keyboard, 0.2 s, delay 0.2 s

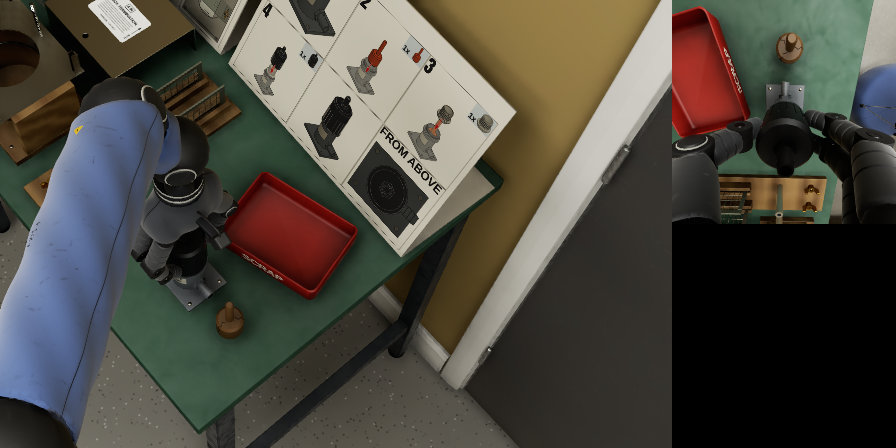R -95 1274 564, 0 100 0, -77 0 -64, 45, tips 0 -35 176, 15 32 178, -15 34 178. Base. Camera 1376, 7 90 43, 100 -8 0

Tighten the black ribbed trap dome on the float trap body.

> e22 x15
